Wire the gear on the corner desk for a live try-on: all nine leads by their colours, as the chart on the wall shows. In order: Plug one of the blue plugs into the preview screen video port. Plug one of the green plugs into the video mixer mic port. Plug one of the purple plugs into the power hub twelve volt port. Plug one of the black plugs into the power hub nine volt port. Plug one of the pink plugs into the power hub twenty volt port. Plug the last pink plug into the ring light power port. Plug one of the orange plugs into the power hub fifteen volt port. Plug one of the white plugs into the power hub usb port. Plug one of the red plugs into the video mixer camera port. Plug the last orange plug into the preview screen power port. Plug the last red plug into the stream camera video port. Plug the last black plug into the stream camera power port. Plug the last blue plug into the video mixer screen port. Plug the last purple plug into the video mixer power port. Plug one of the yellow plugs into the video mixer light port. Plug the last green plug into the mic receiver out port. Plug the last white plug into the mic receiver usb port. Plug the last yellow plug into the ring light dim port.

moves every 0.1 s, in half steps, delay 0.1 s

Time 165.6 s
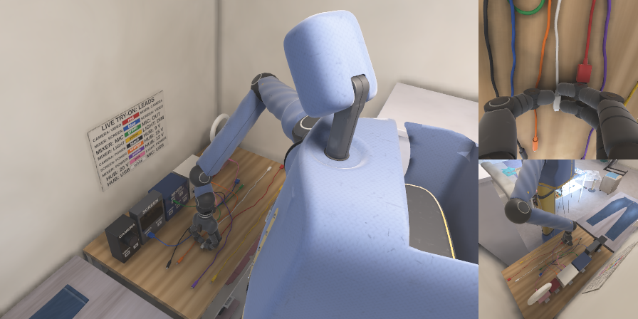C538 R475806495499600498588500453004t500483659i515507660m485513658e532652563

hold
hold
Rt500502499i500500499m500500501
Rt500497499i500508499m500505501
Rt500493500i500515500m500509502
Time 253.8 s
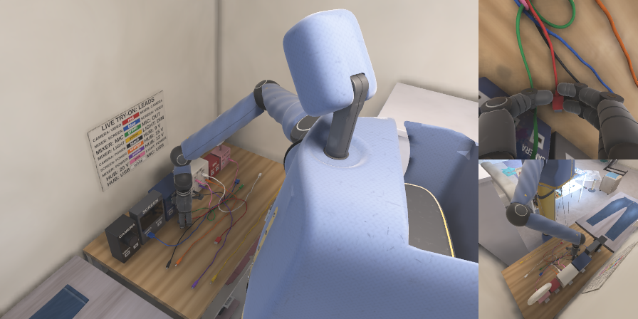C538 R450806527499600501517501402011t500480659i515507661m485519660e534659562

hold
R500492498
R500486498
R500480498
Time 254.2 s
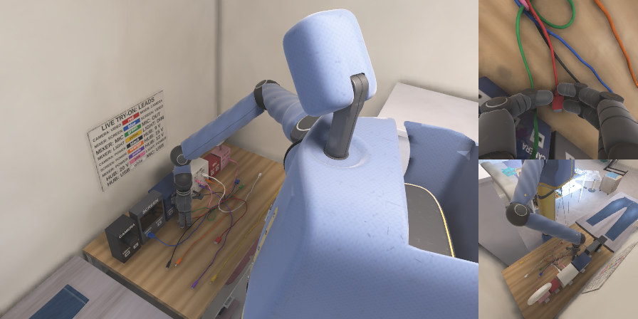C538 R450805527498600501517501402010t500480658i515507661m485518660e535659562

R502478496
R501474496t500505499m500496499
R500474498
Ri500495498
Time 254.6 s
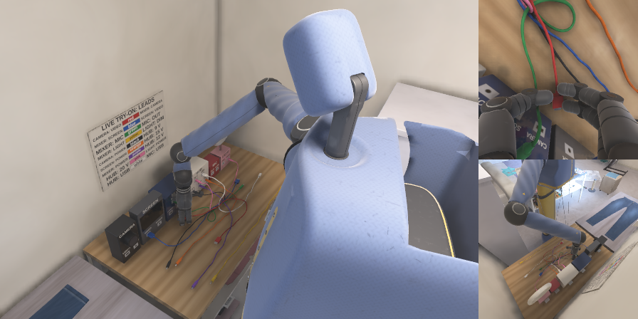C538 R450800527498600501517501402010t500480659i515507661m485517661e536657563

R502492498t500505498m500496498
hold
hold
hold
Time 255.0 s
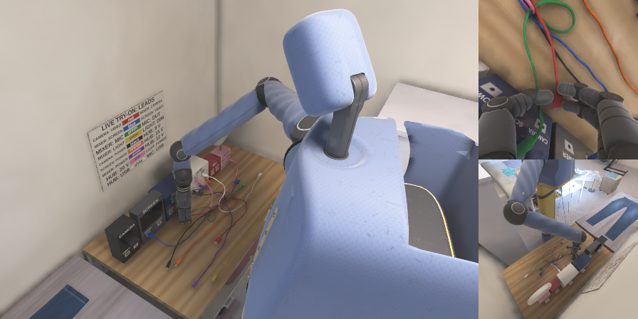C538 R450799527498600500517501402009t500481659i515507661m485517660e536656563

hold
hold
hold
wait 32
R500486498498510502500t500507497i500493496m500495498
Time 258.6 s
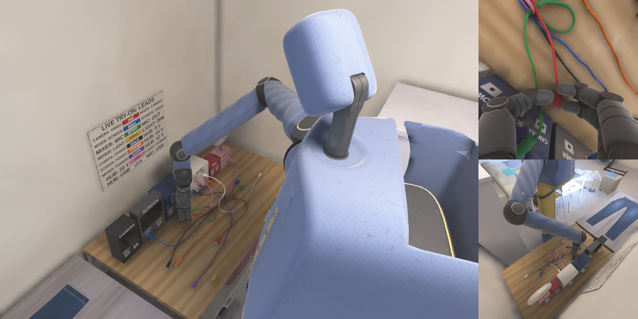C538 R450800527498600500517501402009t500481659i515507661m485517660e536656563

R502476496495524505500t500512493i500489493m500490495
R505478493493532509500t500518489i500484490m500486492
R506486485493534509500t500519488i500483489m500485492
R505492478493534509500
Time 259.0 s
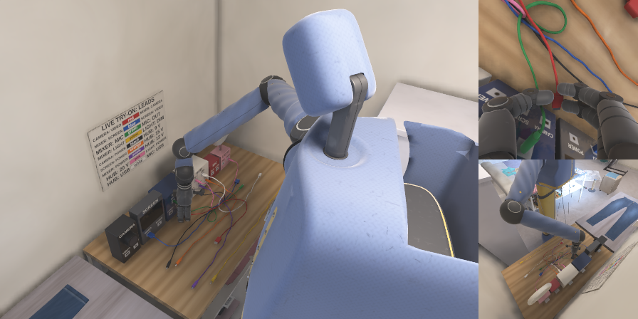C538 R450797527495600498503498400008t500481659i515507661m485516660e541655564

R505496476495534509500i500483489m500484492
R501498478496534512500
R500502482496534512500t500519488
R493502493496534512500
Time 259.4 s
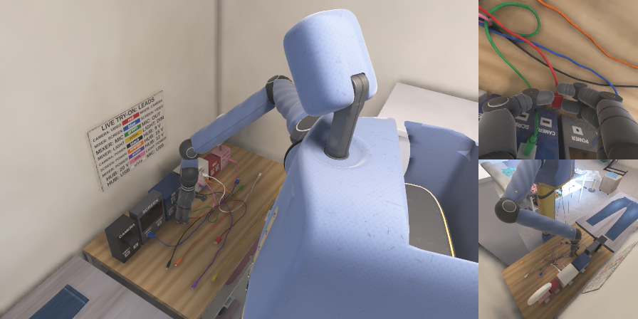C538 R450796522486599497475493404007t500481659i515506661m485516661e548655565

R488502502496534512500
R483502508496530512500
R485502508499524510500e504498501
R489500505501516506500e500500500
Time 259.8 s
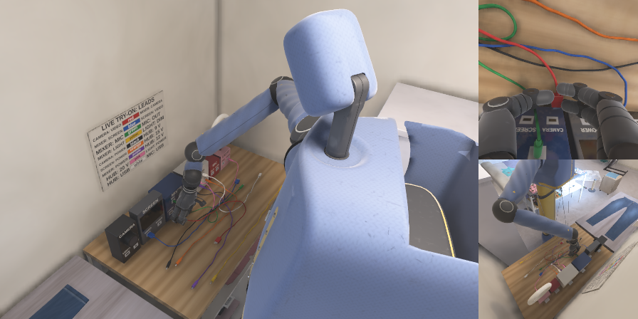C538 R447797523479598498455489411007t500481659i515506661m485516661e550656565

R494498501499510504500e502500500
R500498500500504502500
hold
hold
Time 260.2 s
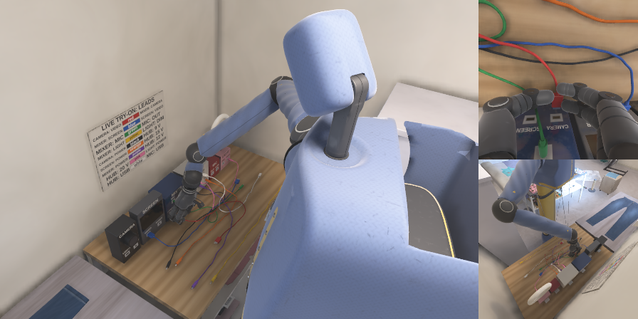C538 R446798524476597500448487415007t500482659i515506661m485516661e550655565

hold
hold
R492492501504498501500
R485488506508498499500
R483490506
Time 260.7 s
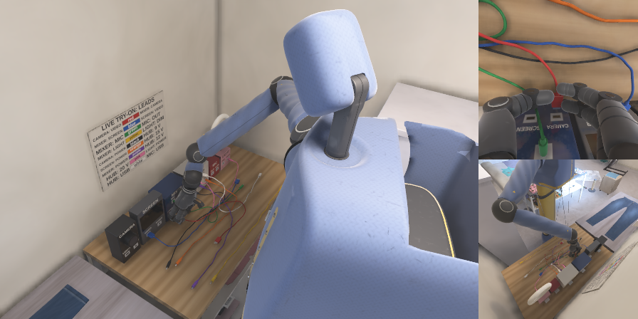C538 R445797524475597501449488415007t500482659i515506661m485516661e550656565

R485494504
R489496505502500500500
R494498503
R496500501
